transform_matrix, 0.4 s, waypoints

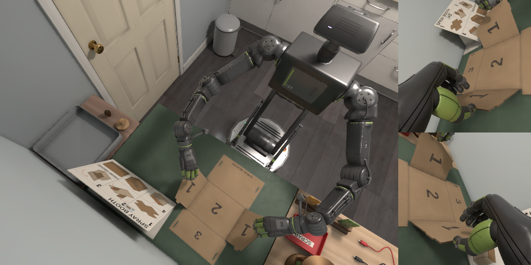R 665 -178 142, 26 15 -95, 52 81 27, 31, tips 16 25 125, 21 70 125, 4 71 126, -12 71 122, -27 74 109. L 659 204 142, 27 -15 -95, -54 80 -28, 31, tips 16 -25 124, 21 -71 126, 4 -71 126, -12 -71 122, -27 -74 109. Base. Camera 860 -14 1177, -33 -23 -91, -62 79 3
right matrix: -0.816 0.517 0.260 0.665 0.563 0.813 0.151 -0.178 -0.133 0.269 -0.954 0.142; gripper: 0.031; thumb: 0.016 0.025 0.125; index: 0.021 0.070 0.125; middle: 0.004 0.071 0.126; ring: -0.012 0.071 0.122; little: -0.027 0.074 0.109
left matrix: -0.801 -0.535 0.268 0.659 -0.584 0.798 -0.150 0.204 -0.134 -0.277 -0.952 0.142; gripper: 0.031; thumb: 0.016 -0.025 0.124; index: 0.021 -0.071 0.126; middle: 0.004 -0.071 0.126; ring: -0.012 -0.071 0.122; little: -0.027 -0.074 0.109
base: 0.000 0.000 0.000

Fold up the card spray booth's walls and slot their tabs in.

right matrix: -0.833 0.492 0.252 0.663 0.537 0.829 0.156 -0.209 -0.132 0.265 -0.955 0.119; gripper: 0.028; thumb: 0.020 0.029 0.123; index: 0.021 0.071 0.125; little: -0.027 0.073 0.109
left matrix: -0.814 -0.517 0.265 0.656 -0.565 0.811 -0.153 0.234 -0.135 -0.274 -0.952 0.119; gripper: 0.028; thumb: 0.020 -0.029 0.123; ring: -0.012 -0.072 0.122; little: -0.027 -0.073 0.109
